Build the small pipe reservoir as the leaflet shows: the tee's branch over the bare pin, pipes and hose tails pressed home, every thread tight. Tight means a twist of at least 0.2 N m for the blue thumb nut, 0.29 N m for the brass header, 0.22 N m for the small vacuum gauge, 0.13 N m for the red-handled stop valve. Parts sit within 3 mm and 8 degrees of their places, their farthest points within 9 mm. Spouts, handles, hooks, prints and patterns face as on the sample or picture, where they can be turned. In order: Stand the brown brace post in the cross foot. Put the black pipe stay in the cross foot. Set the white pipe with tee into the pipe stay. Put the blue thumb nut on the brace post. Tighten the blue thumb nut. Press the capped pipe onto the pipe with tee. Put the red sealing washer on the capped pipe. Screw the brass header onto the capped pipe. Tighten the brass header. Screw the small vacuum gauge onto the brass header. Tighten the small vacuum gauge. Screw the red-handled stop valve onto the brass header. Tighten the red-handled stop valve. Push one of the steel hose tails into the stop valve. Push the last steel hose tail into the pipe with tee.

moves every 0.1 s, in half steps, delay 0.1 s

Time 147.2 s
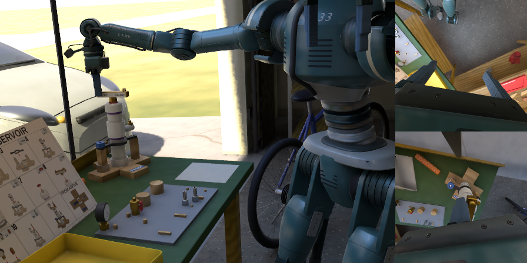C516 R415581662502600500489500599000e487543658 L559529471499600500548500412110e622506444

R554502568501440503500
R577502539502440501500
R588500507500440500500
R581500466500442500500
R567500436498440499500
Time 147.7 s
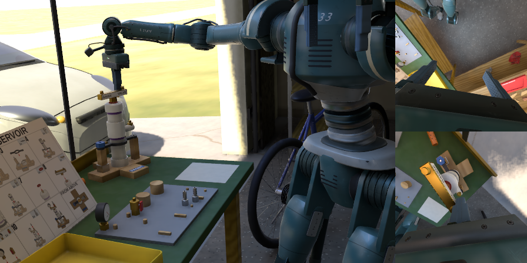C516 R431581673500600501439499579000e503538676 L559529472499600500548500412110e622506444

R535502416499440497500
R501502413499442497500
R463502420498442499500
R436500440498442499500
R417500473500442500500e424542426
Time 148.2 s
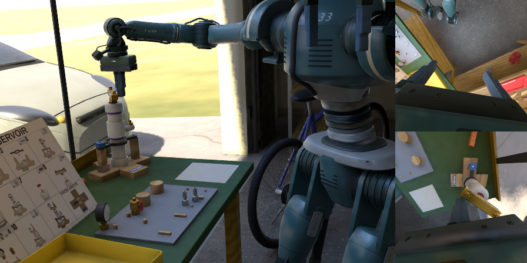C516 R432581653501600501407500536000e504538677 L559529472499600500548500412110e622506444

R414500505499440502500
R426500541501442503500
R444500566502442501500
R473500573502448501500
R500502567502456501500
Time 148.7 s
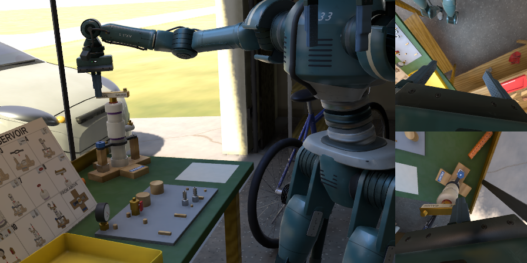C516 R414581660501600500401501484000e488542660 L559529472499600500548500412110e622506444

R514502552502468501500
R516500534502478501500
R510500514500488500500
R504500505500496500500
hold
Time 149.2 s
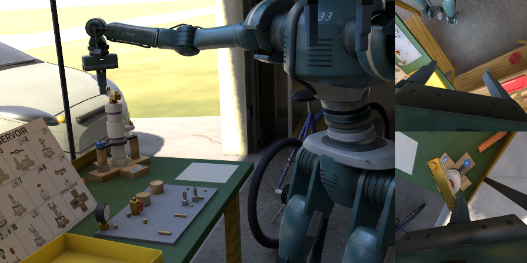C516 R417581669501600500407501463000e490540663 L559529472499600500548500412110e622506444

hold
hold
R494492484
R488484471500500500537
R497470467
R514462474
